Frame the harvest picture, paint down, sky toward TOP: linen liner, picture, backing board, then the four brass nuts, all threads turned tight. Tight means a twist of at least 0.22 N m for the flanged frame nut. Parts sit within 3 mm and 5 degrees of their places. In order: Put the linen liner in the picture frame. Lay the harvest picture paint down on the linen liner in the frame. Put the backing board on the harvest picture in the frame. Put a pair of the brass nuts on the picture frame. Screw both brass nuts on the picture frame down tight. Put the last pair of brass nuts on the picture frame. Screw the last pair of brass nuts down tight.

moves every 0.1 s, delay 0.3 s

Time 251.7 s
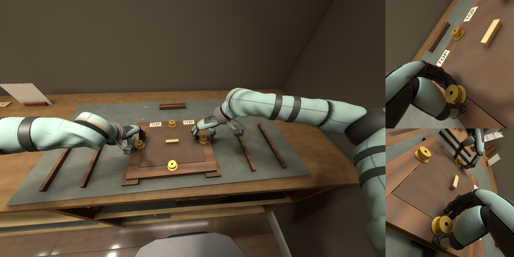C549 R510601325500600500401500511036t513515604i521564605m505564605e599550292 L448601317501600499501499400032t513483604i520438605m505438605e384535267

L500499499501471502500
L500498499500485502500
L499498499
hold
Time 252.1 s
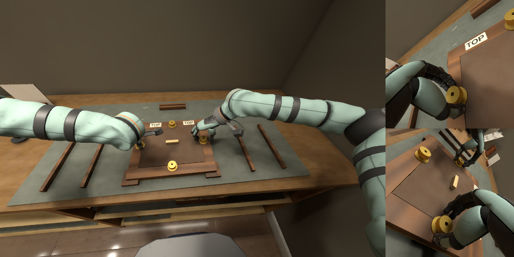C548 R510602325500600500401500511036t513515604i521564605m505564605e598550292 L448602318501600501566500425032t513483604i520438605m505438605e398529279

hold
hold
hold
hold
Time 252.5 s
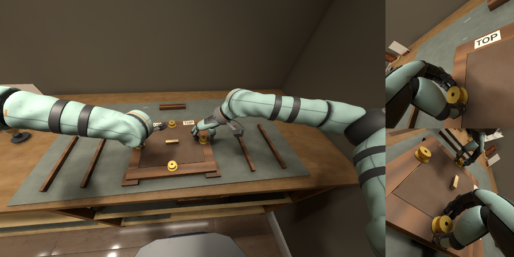C548 R510602325500600500401500511036t513515604i521564605m505564605e599550292 L448602318500600501572501431032t513483604i520438605m505438605e400528280

L501499499
hold
L500499499
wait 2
R500494498 L499499499500509499500t500502500i500499500m500499500
R500488498 L499499499500520499500
R497481498 L498498498500534500500
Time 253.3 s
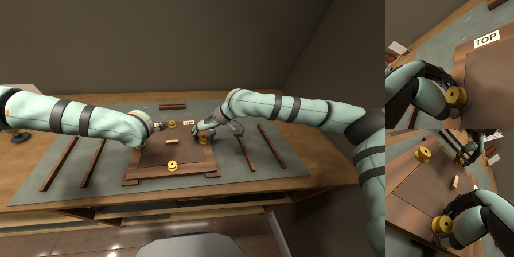C548 R510602325500600500401500511036t513515604i521564605m505564605e599550292 L448602318500600501572501431032t513483604i520438605m505438605e400529280

R493477497500500501500 L499498498500545500500i500499500
R487480493500500503500 L499499499500551500500
R481487490500499504500 L500499500500554500500e469507467
R477493489500499504500 L500499500500554499500
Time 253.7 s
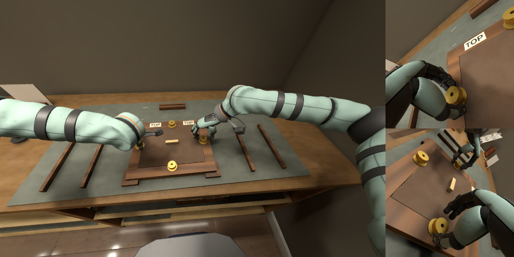C548 R509596324500600500401500511036t513515604i521564605m505564605e598546293 L448602317500600500541500409035t513484604i520437605m505437605e388534272

R477497489501500505500 L500498500500550499500
R480499490501500505500 L500498500501537499500
R484499491500499504500 L501499501501522499500
R491499494 L501499500500510499500
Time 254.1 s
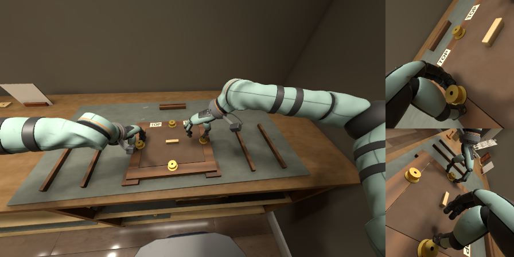C548 R501591320494600500401494510036t513515604i521564605m505564605e595546295 L448602318499600499464499407035t513484604i520437605m505437605e378535259

hold
hold
L501498499500500500500
hold
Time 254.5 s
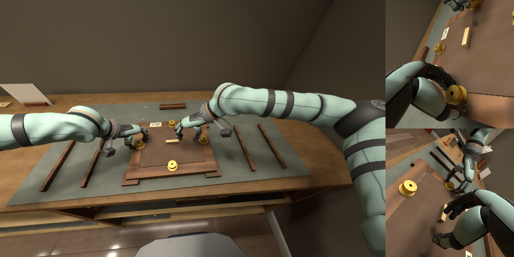C549 R495591318490599501401490509036t513515604i521564605m505564605e593548296 L448602318500600500438500421035t513485604i520437605m505437605e377535258

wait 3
R501499499
hold
hold
R488500495t500503500i499498500m500498500 Lt500498500i500502500m500502500
R475500491501500501500t500505500i499495500m500495500 Lt500496500i500505500m500504500
R463500488 Lm500504500
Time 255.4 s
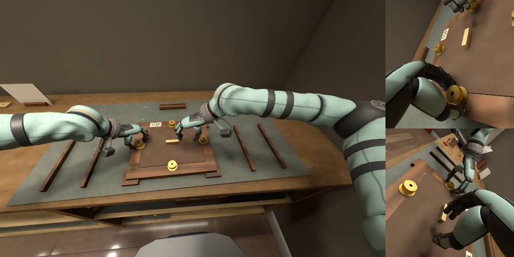C549 R495592318490599501401490509036t513515604i521564605m505564605e593548296 L448602318500600500438500422035t513485604i520437605m505437605e377535258

R456502485500500502500t500504500i500496500m500495500e464501514 Lt500496500i500504500m500504500
R454504483t500503500i500496500m500495500 Lt500497500i500504500m500504500
R458507484500500502500t500503500i500496500m500495500 Lt500497500i500504500m500504500
R472516489t500503500i500496500m500495500 Lt500502500i500502500m500504500
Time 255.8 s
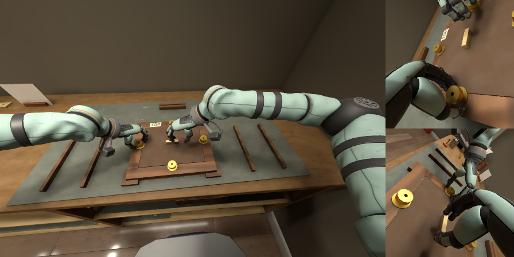C549 R483592314489599501401489509028t513519604i520560605m505559605e581548301 L448602318500600500438500421028t513481604i520441605m505441605e377535258

R487523494t500503500i500496500m500495500 Li500499500m500504500
R497518498501501501500t500503500i500496500m500495500 Lt500501500i500501500m501500500
R500509499t500503500i500496500m500495500 Lt501487497i499507498m500505498
R501506498t499503500i500496500m500495500 Lt502475492i498513496m499510495
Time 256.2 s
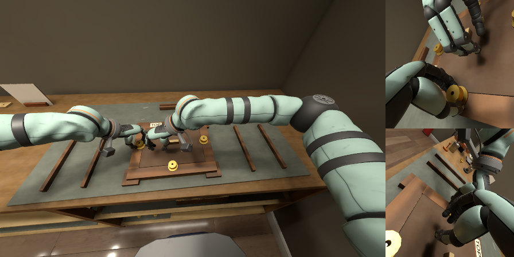C548 R468599309487599500401487509020t513522604i520555605m505554605e569553304 L448602318500600500438500421025t513481604i520443606m505444605e378535258

R501505498t499504500i500496500m500495500 Lt502475492i498513496m499511495
R501507499i500496500m500495500 Lt502479494
R500510500t501503500i500495500m500495500 Lm500510496
R500511500t501504500i500495500 L500497499500502500500t502476492i498514496m500511496
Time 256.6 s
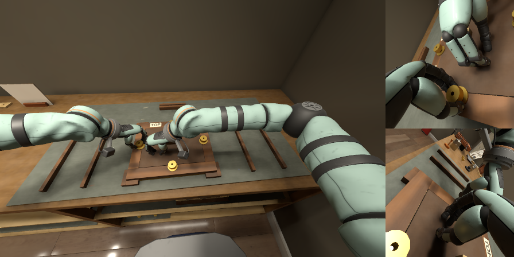C548 R467603309486599501401486510013t513525604i520551605m505549605e569555304 L448602318500600500438500421021t513478604i520444605m505446605e377535258

R499511500i500495500 L500496500500505500500t503473489i498515495m500513494
Ri500495500 L501495500500512500500t503471487i498517494m500515493
R498511500t500503501 L501494500500518499500
L501494499500523499500
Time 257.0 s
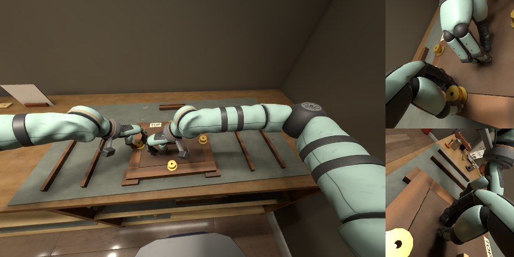C548 R467603309487599501401487510004t512528604i520546605m505543605e568556305 L448602319499600500437500423020t513477604i520444605m505446605e377536259

Rt500504501 L502494498500527500500m500513494
Rt500506500 L502495498500529500500
Rt499507500 L503495498500528499500t500472488i498519493m500512494
Rt499508499 L503495496500522499500
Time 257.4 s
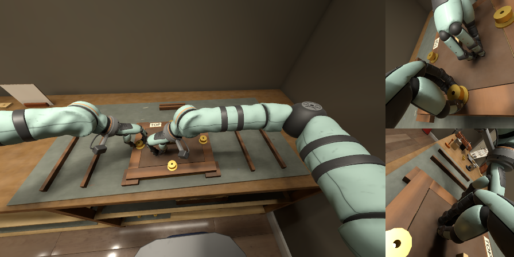C548 R467603309487599501401487510002t513528605i520542606m505542605e568555304 L447602319499600500421499439018t514476604i520443605m505448605e377536259

Rt499507499 L503495495500516499500t495472488i498520493m500509495
Rt500513496i499496499m500495498 L501496497500509499500
Rt502524490i497491496m499490495 Lt495471487i497516494
Rt504533483i496486493m498486492
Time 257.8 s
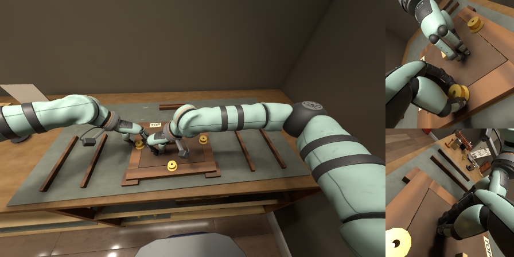C548 R467603309487599501401487510000t513529606i520541605m505542605e568555304 L448601319499600500403499475018t519477604i521444605m505448604e378541262

Rt504531482i496486492m498488491 L501496498t494471487
Rt504527483m498489492 L501496498500499500500
Ri497486492 L500496498500490500500
Rt503526484i497487493m498489493 L500496498500479500500t493471487e497485493
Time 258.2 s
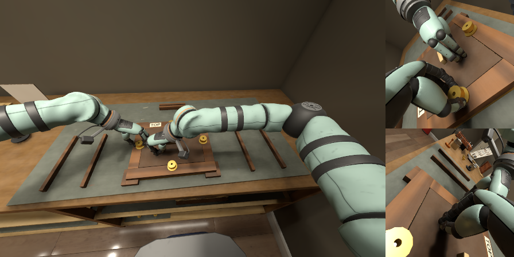C548 R467603309487599501401487510000t513537603i519541605m506538604e568556304 L448601319500600500402500479018t519477604i520445605m504448604e378541262

Rt504524485 L500497498500468501500e498480493
L500497498500459501500
L499496499500456500500t499472488m500515493
L499496500500456500500
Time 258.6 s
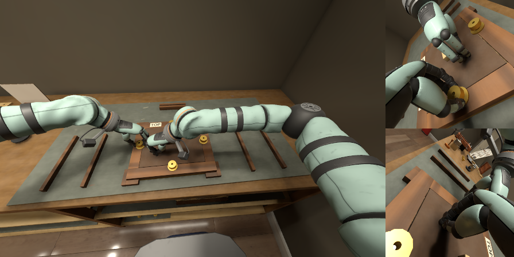C548 R467604309486599501401486510000t512539602i518539604m505539603e569556304 L448601318500600500407500463019t515477604i521445605m504447605e378538261

Rt505525485i497487493m498488492 L498495501500456500500t507474490m499519492
L497495501501458500500t511475490m499520491
L498496500501465500500t513476491
L498496499501473501500t515477491i496515494
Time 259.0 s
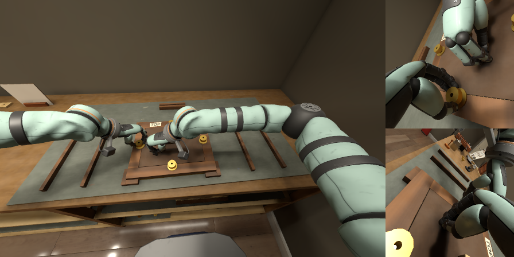C548 R466603309486599502402486510000t512539602i518539604m505539603e568556304 L448601318499600499454499411016t502474602i522446605m506443605e378533261

L500496498500484501500t517477491m497515493
hold
L501497497500499500500t514477490i496514495m497512494
hold
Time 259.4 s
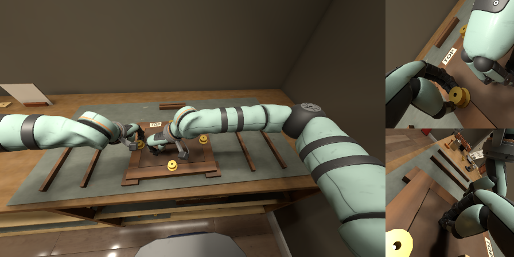C548 R467603309486599501402486510000t512539602i519538604m505539603e569556304 L448601318501600500496500400012t501471601i521446605m508446605e382533265

L502497498
L503497498500501501500t513476489i496518494m500513494
L504498499500507501500t513476489i497520493m500513494
L504500499499516500500
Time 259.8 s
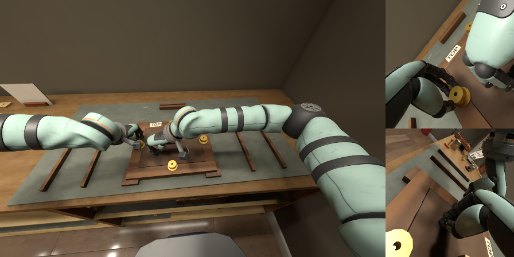C548 R467603309486599502402486510000t512539602i519538604m505539603e569556304 L447600318501600501501501400008t502468601i521445605m504451603e383533265

L504502498498531500500t511486493i497521492m501511495e490500487
L504503497498544500500e491498486
L504504497499547500500t512485493
L503504496499546499500i493522492m503511495
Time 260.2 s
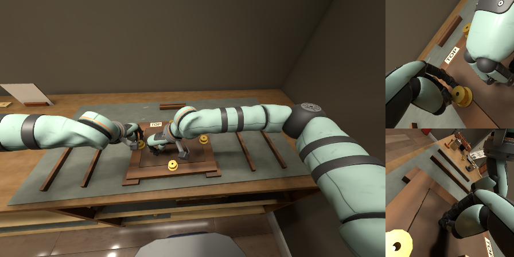C548 R467604309486599502401486510000t512539602i518538604m505539603e569556304 L447600319500600501485500401000t504458597i521445606m502456602e380533262

L502504497499546500500t512484492e498515502
L503505497500548500500t512483492
L503505496499547499500i495525491m503511494
L502505495499536499500m503511494
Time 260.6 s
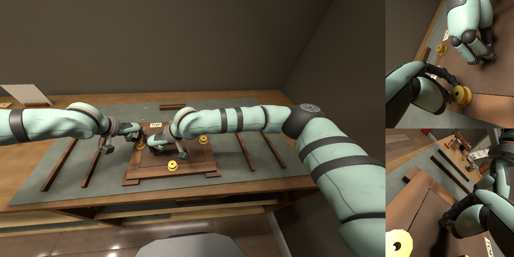C548 R467604309486599502402486510000t512539602i519538604m505539603e569557305 L447600319498600500426499432000t503459598i523444606m501456603e378534260

L500505494499524499500t511482491
L499504494499512500500t511482491i491522491m500514492
hold
L497505496499502500500m500516491
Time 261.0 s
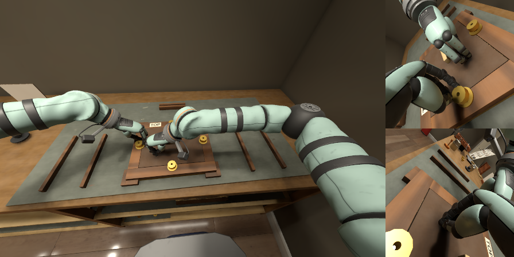C548 R466604309485599501402485510000t512539602i519538604m505539603e568556304 L448600320499600501402500480000t505458598i525448606m504456604e379540263

Lt512483491
Li490519492m499516491
R501507499t504522488i497490495m499490494 L496503495t511485492i491516493m499514492
R501503499t502503499i501506502m500507501 L495501495t507503502i494504498m500499498
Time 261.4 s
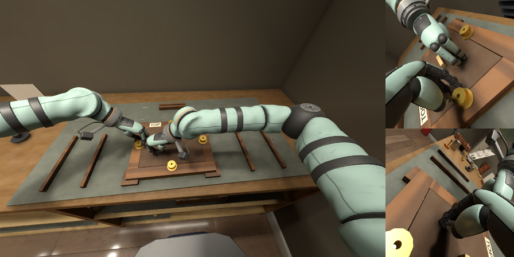C548 R466604309485599501402485510000t512539602i519539604m505539603e568556304 L449600319500600501401500489000t504456598i526451606m505455605e380541264

R500499499t500474504i502528503m501525503 L495497495t504530507i498484501m501481501
R500494498t501463504i502537502m501536503 L496492495499499501500t507543507i498473500m501470501
R499489497t500463502i499538499m500535501 L497488495500498500500t509547506i499473499
R500485497t500464498i498522498m500521499 L498485497500498500500t511542498i497481498m500480499
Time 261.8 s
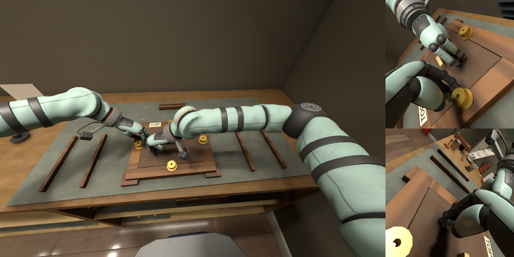C549 R467603308486599501402486510000t513537603i520544606m505545604e568556303 L449600318500600501401500490000t503457598i522447606m505449605e379541263

R502479500t500483497i499509498m500510498 L500483499500498500500t505516498i498492498
R507471502500501501500t500494498 L501482500500496500500t501503500
R518467505500505501500t500502500 L497480500501492498500t500495501
R538473511500511502500m500501500 L488478499502486495500t499496501
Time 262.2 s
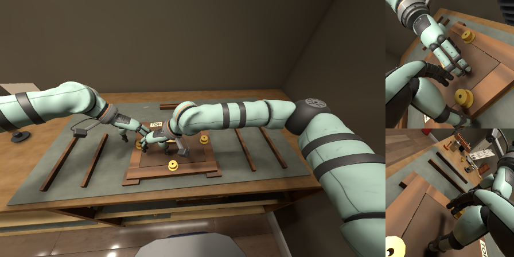C548 R467597309487599502401487510071t513496604i520581605m505579606e570551304 L448594318500600500401500486075t514508603i520420605m506421606e380538262

R554480516501516503500 L479479498503482493500
R561484517501518503500 L475482498503480492500
R563487518501519503500 L473485498504478491500t500499500
R563488519501519503500 L471487498504478491500
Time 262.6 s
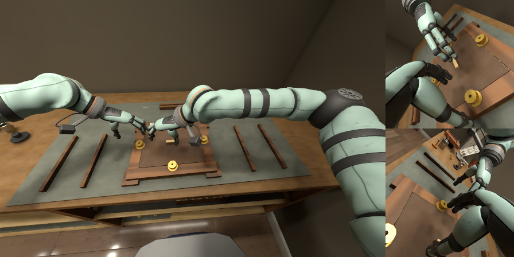C549 R482585314484599505405483525070t513498604i520581605m506581605e585544300 L443585318506600504406507468071t513503605i520419605m506419605e375534253

R563488518502518503500 L470488497504478492500
R563489515503517504500 L470489496505478494500
R563490514504517505500 L470490496506478495500
R562490513504517505500 L472490495505479495500
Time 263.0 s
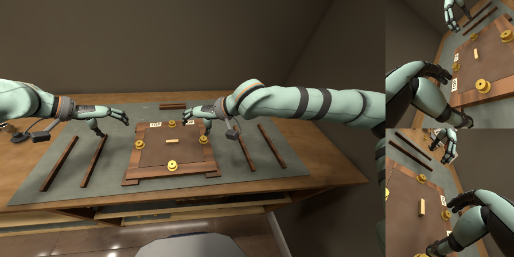C548 R505580321481598511414478547070t513498604i520581605m506581605e602541290 L432580318515598512420520443070t513502605i520419605m506419605e370531240

R555491512503515504500 L475492495504481496500
R542493509502511503500 L480494497503486497500
R527495506502507502500 L487496498502491498500
R512497503 L494498499
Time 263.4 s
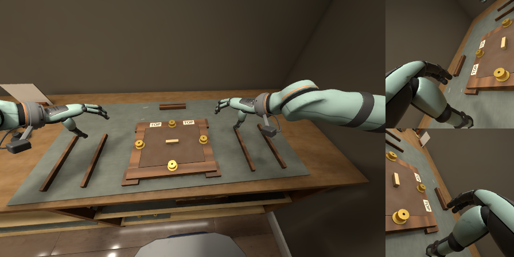C548 R532576328477595521431469565070t513498604i520581605m506581605e620536269 L419576317517595525445531422070t513502605i520419605m506419605e367527225

R503499500500501500500 L499499499501499500500
L500499499
hold
hold
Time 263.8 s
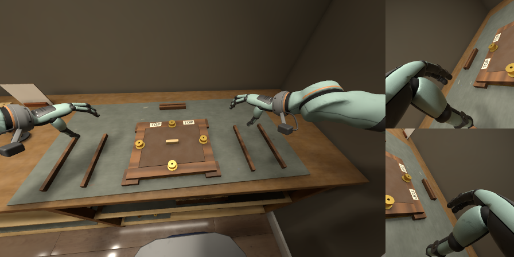C548 R542574331477594525437466570070t513498604i520581605m506581605e625532260 L414575316517594530455534417070t513502605i520419605m506419605e368526219

hold
hold
hold
hold
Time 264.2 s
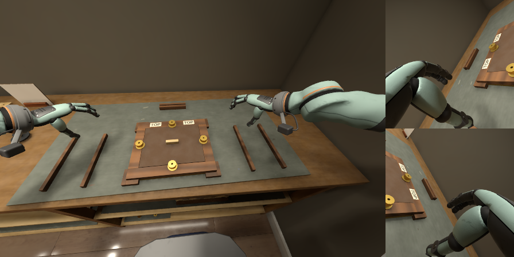C548 R542575331477594525438466570070t513498604i520581605m506581605e625532259 L414575316517594530455535418070t513502605i520419605m506419605e368525219

hold
hold
hold
hold
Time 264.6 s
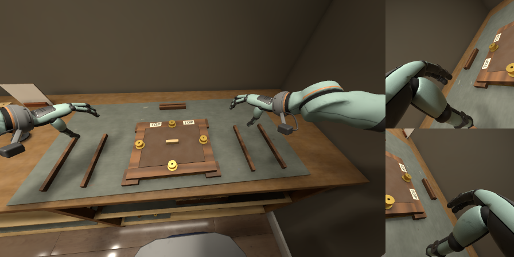C548 R542575331477594525438466570070t513498604i520581605m506581605e625532259 L414575316517594530455535418070t513502605i520419605m506419605e368526219

done
